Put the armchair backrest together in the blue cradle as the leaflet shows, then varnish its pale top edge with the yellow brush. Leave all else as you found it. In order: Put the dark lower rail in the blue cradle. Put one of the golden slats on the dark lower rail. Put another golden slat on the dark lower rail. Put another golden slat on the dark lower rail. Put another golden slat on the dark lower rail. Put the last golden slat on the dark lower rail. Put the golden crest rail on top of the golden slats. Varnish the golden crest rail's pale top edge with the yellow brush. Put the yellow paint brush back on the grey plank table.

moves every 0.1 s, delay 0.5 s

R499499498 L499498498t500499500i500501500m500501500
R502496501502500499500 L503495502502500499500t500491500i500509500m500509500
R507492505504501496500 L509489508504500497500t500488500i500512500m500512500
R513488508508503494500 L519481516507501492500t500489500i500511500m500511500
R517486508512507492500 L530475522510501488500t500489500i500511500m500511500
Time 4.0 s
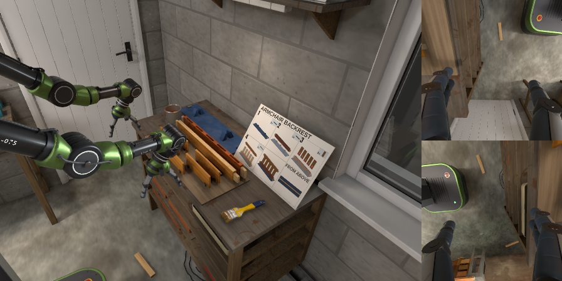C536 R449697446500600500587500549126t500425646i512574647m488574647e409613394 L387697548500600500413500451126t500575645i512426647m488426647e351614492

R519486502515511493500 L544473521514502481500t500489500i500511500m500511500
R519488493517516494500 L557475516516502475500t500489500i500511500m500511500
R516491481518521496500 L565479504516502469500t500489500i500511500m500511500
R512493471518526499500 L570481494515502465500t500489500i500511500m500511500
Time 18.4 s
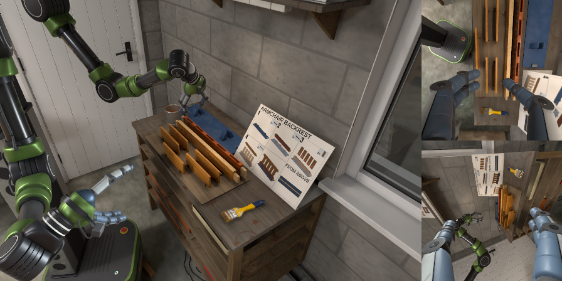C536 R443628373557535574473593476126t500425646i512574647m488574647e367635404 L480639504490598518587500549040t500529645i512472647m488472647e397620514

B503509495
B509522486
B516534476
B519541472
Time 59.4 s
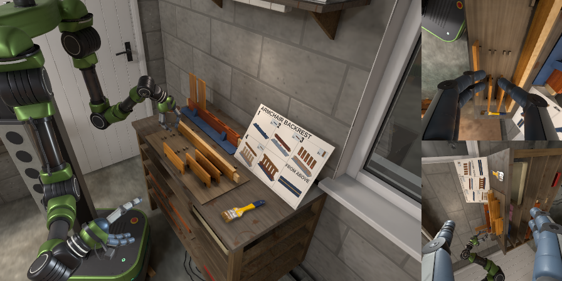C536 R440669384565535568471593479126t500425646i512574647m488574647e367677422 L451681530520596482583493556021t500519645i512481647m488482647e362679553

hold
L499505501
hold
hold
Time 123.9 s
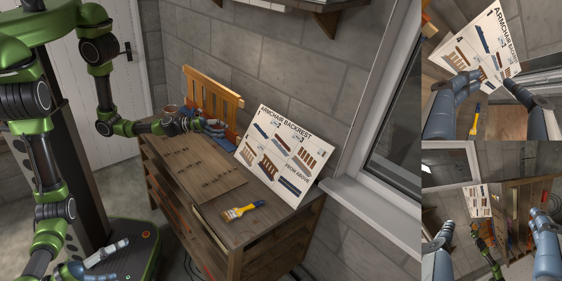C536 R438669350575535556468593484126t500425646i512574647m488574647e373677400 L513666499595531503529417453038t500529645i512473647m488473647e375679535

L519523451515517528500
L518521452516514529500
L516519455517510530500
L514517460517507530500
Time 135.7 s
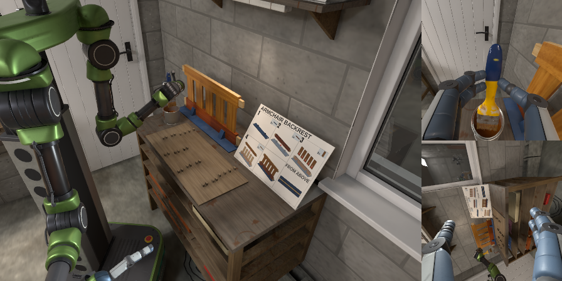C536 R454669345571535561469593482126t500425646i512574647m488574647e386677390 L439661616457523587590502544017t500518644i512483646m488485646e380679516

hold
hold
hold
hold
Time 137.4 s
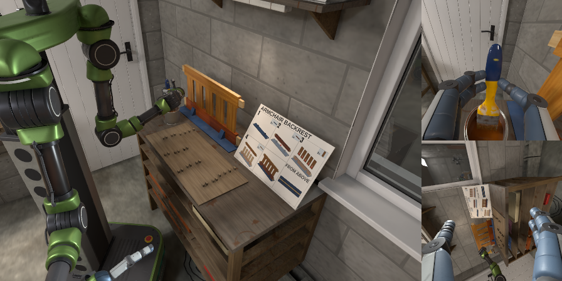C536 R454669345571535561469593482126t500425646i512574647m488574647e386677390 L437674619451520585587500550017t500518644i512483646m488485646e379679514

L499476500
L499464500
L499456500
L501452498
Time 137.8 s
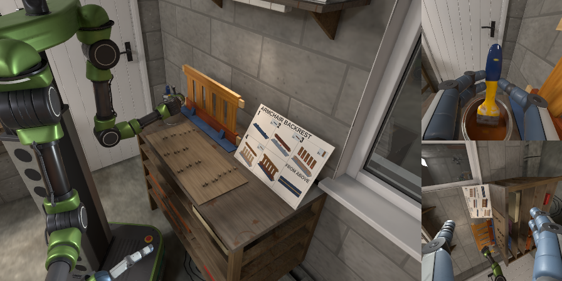C536 R454669345571535561469593482126t500425646i512574647m488574647e386677390 L436682619451520585587500550017t500518644i512483646m488485646e378678514

L506451494
L517456484501500501500
L528462472
L536466464502499501500
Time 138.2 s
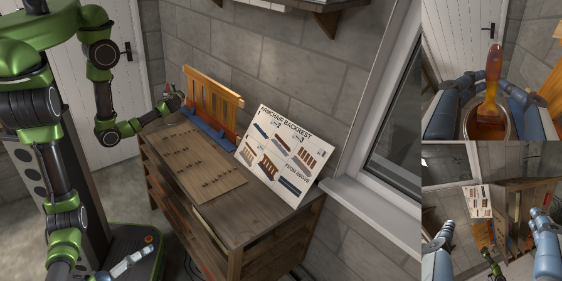C536 R454669345571535561469593482126t500425646i512574647m488574647e386677390 L436676619451520585587500550017t500518644i512483646m488485646e379678514

L539468461
L540469460502499501500i500521491m500521490
L541470459
L541470459502500501500
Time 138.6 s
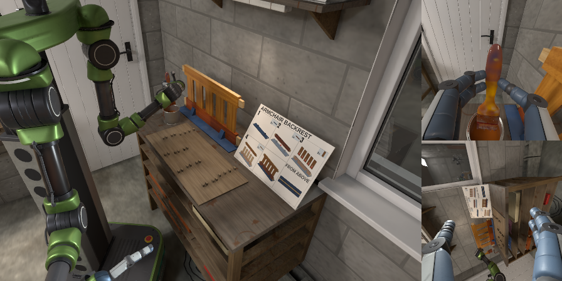C536 R454669345571535561469593482126t500425646i512574647m488574647e386677390 L439660617451520585587500550017t500518644i512483646m488485646e383679517

L541469459
L540470459502500501500
L540469459
L540469460502500501500
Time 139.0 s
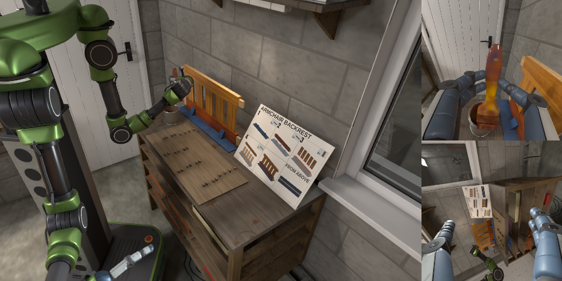C536 R454669345571535561469593482126t500425646i512574647m488574647e386677390 L452648604451517585587500550017t500518644i512483646m488485646e393679523

L541469460
L541469460502500501500
L540469459
L540470459502500501500
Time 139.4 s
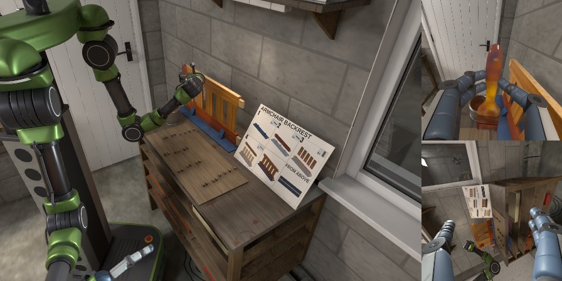C536 R454669345571535561469593482126t500425646i512574647m488574647e386677390 L467638589451515586587500550017t500518644i512483646m488485646e409678524

L540470459
L540470460502500501500
L540469460
L541470461
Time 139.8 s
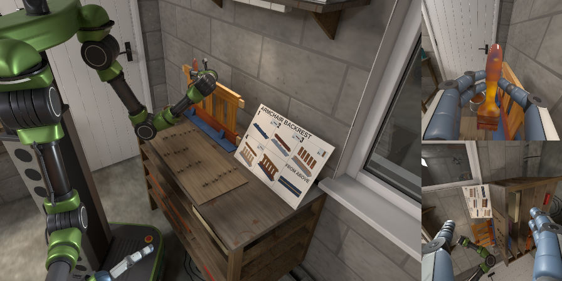C536 R454669345571535561469593482126t500425646i512574647m488574647e386677390 L482627575450513586587500550017t500518644i512483646m488485646e426672521

L543472465501500500500
L548479476
L553488488501500501500
L554498502
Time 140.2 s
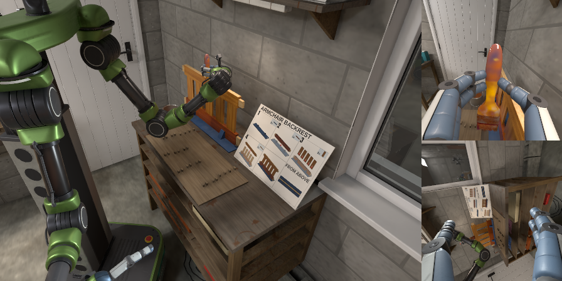C536 R454669345571535561469593482126t500425646i512574647m488574647e386677390 L497616561450510586587500550017t500518644i512483646m488485646e442663514

L550506510
L535513511
L520517508
L507514505
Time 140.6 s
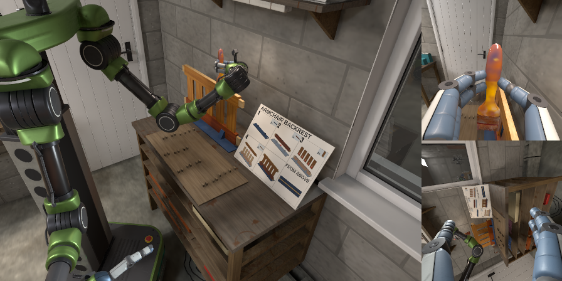C536 R454669345571535561469593482126t500425646i512574647m488574647e386677390 L513607548450509586586500550017t500518644i512483646m488485646e456651507

hold
L499502502
hold
hold
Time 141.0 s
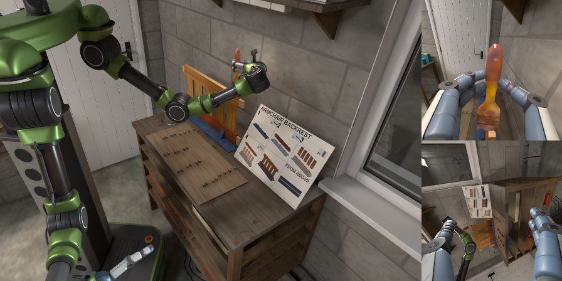C536 R455669345571535561469593482126t500425646i512574647m488574647e386677390 L530608549449507586586501551017t500518644i512483646m488485646e466639507

hold
hold
hold
L498499502
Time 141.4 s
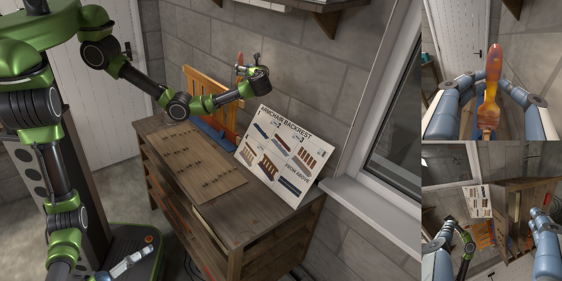C536 R454669345571535561469593482126t500425646i512574647m488574647e386677390 L533611550450508586586501550017t500518644i512483646m488485646e466639508

hold
hold
hold
hold
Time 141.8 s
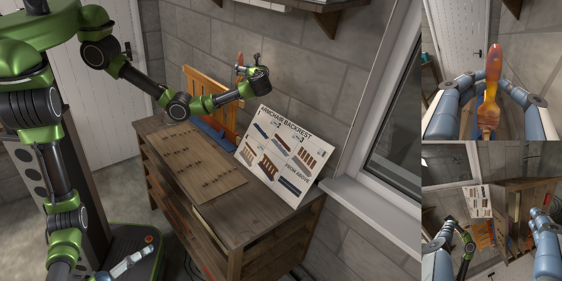C536 R454669345571535561469593482126t500425646i512574647m488574647e386677390 L533611550450508586586501550017t500518644i512483646m488485646e466639508

hold
hold
hold
hold
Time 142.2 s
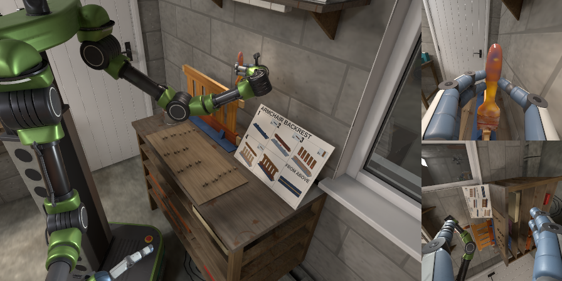C536 R454669345571535561469593482126t500425646i512574647m488574647e386677390 L532611550450508586586501550017t500518644i512483646m488485646e466639508

hold
hold
L499503501500499499500
L499507502501498499500
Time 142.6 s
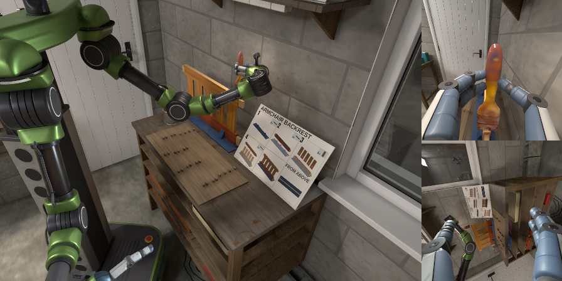C536 R454669345571535561469593482126t500425646i512574647m488574647e386677390 L532611550450508586586501550017t500518644i512483646m488485646e466639508

L499508502
L499507502
L499505501
L498503502
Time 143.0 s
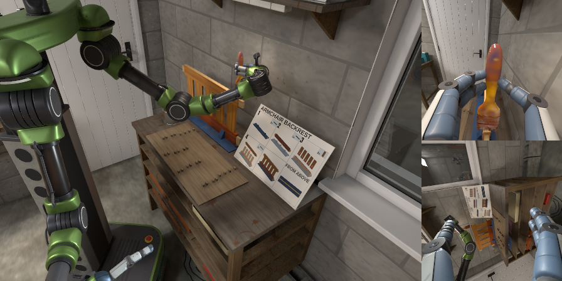C536 R454669345571535561469593482126t500425646i512574647m488574647e386677390 L532611550450508586586501550017t500518644i512483646m488485646e466639508

L494502507
L490502514
L487502520
L484501525
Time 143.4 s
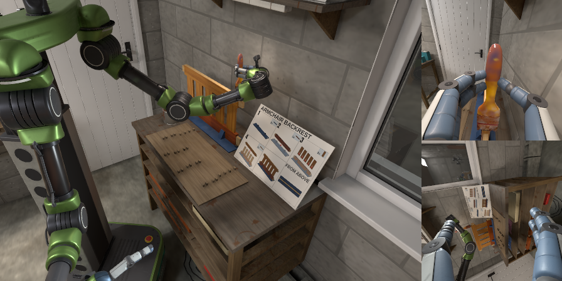C536 R454669345571535561469593482126t500425646i512574647m488574647e386677390 L533614550448507585586499552017t500518644i512483646m488485646e466639508

L480500531
L475500537
L472500541
L470500544
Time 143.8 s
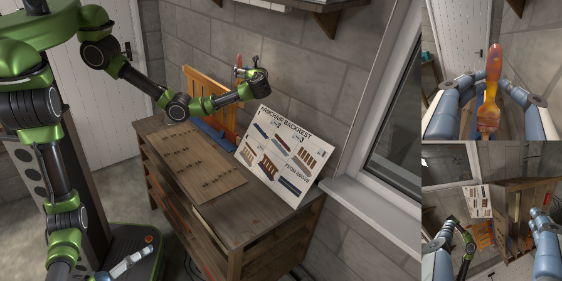C536 R454669345571535561469593482126t500425646i512574647m488574647e386677390 L531614552448507585586499552017t500518644i512483646m488485646e465641509

L469500545
L469500546
L469500545
L470500545
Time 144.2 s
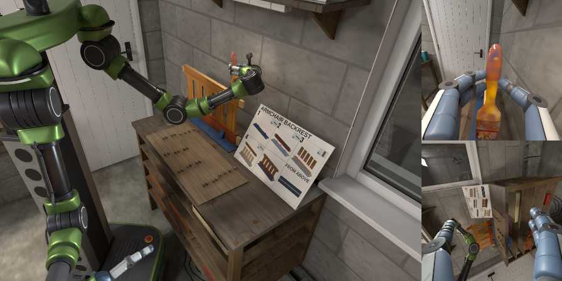C536 R454669345571535561469593482126t500425646i512574647m488574647e386677390 L525615561448508585586499552017t500519644i512483646m488486645e461647514

L470500545
L469500545
L469500545t500478491i500521490m500519492
L469500545
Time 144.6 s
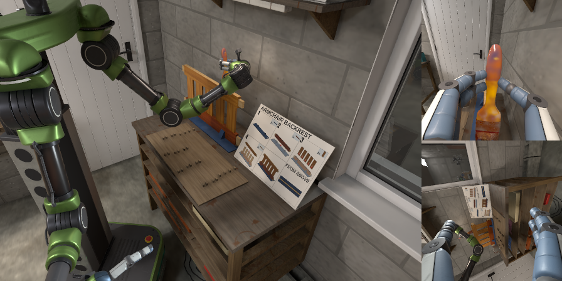C536 R454669345571535561469593482126t500425646i512574647m488574647e386677390 L515615576448508585586499552017t500519644i512483646m488486645e454654521

L469500545
L469500545
L469500545
L470499544
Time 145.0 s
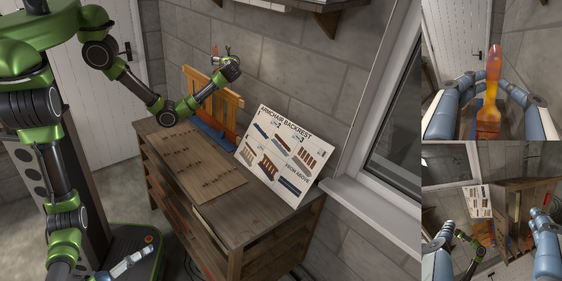C536 R454669345571535561469593482126t500425646i512574647m488574647e386677390 L504615592448508585586499552017t500519644i512483646m488486645e447660528

L470499544
L469500544
L469500545
L469500545
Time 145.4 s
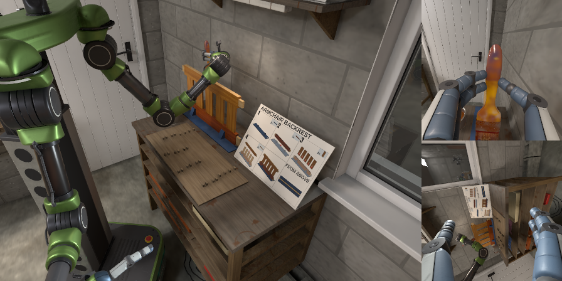C536 R454669345571535561469593482126t500425646i512574647m488574647e386677390 L494615607448508585585499552017t500519645i512484646m488486645e441663534

L470500545
L469500544
L469499544
L469499544
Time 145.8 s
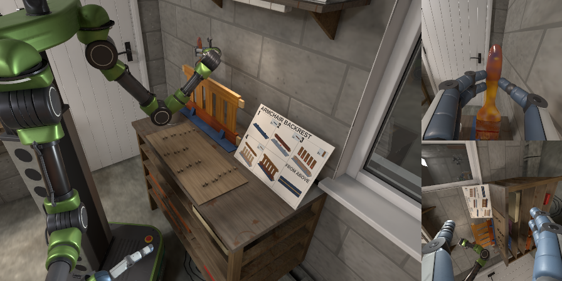C536 R454669345571535561469593482126t500425646i512574647m488574647e386677390 L483615623448508585585500552017t500519645i512484646m488486645e435666541

L470499543
L471500541
L475500536
L478500531
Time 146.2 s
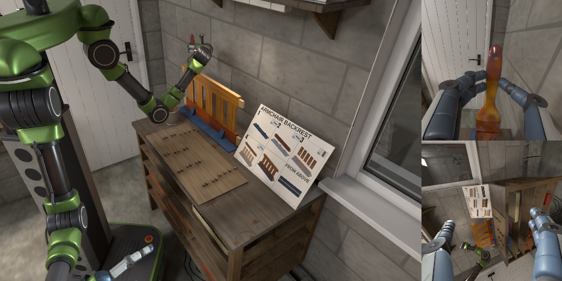C536 R454669345571535561469593482126t500425646i512574647m488574647e386677390 L473615638448508585585500552017t500519645i512484646m488486645e431666547

L482500525
L486500519
L495498505502500501500
L503496492505500503500
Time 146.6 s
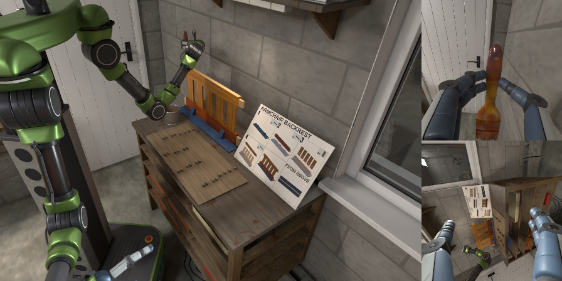C536 R454669345571535561469593482126t500425646i512574647m488574647e386677390 L462615653448508585585500552017t500519645i512484646m488486645e426666553

L510497481507501504500
L512500477508501504500
L513502476509500504500
L513503476508500504500
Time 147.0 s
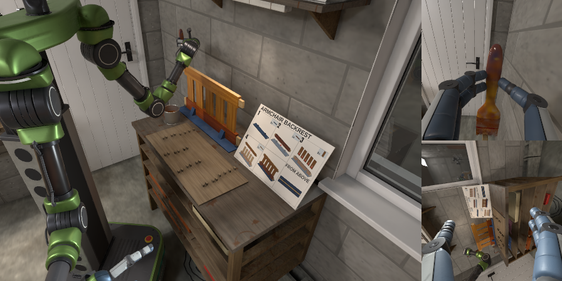C536 R454669346571535561469593482126t500425646i512574647m488574647e386677390 L456615663448508585585500552017t500519645i512484645m488486645e424666558

L514503476506500503500
L515502475504500502500
L517502473
L519501470
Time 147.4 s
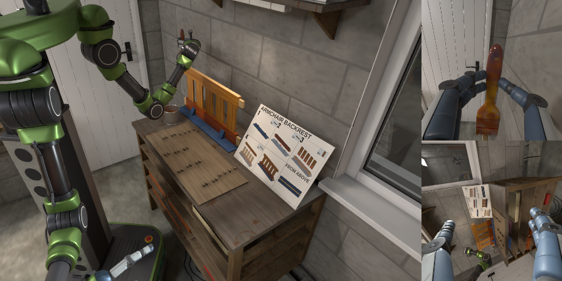C536 R454669345571535561469593482126t500425646i512574647m488574647e386677390 L458614658449500586586499551017t500519645i512484645m488486645e423667554

L522500465
L525500460
L527500457t500477490i500519492
L528500457
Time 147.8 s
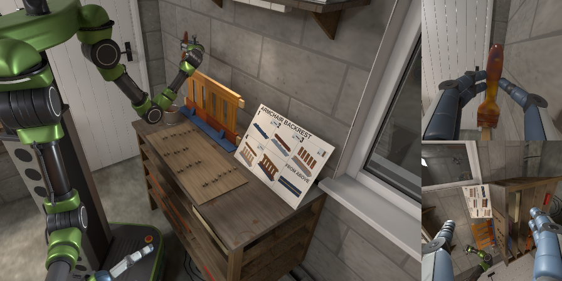C536 R454669345571535561469593482126t500425646i512574647m488574647e386677390 L463615650449490585586499551017t500519645i512484645m488486646e422670549

L527499457
L527499457
L527499457
L528500457
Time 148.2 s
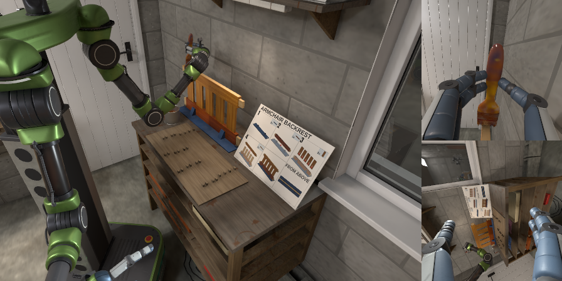C536 R454669345571535561469593482126t500425646i512574647m488574647e386677390 L471615638449489585586499551017t500519645i512484645m488486646e425670544

L528500457
L528500457
L528499458
L527499458
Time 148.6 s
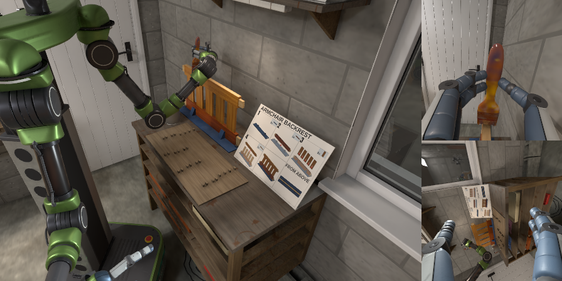C536 R454669345571535561469593482126t500425646i512574647m488574647e386677390 L482615623449489585586499551017t500519645i512484645m488486646e429669539

L527499457
L527500457
L528500457
L528500458
